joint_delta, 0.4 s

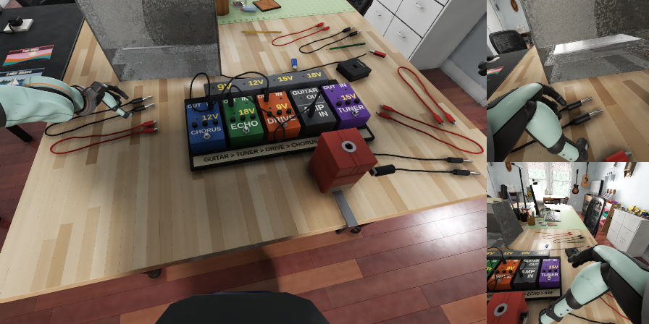R joints 96 131 -79 124 -67 44 -154, 441 -372 270, 17 62 -76, 96 -27 0, 81, tips 13 -10 103, 18 89 104, 3 90 105. L joints 92 75 -102 88 58 -19 111, 664 306 36, 23 -52 -82, -91 -41 0, 41, tips 12 -3 98, 13 -76 99, 5 -36 62. Torso joints 163. Base. Head -1 44. Camera 192 -2 472, 54 -2 -84, -2 -100 1

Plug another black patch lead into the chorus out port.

R500500500500501500499500 L453465535478427497551501t500500499i500501500m500500500 B500500500
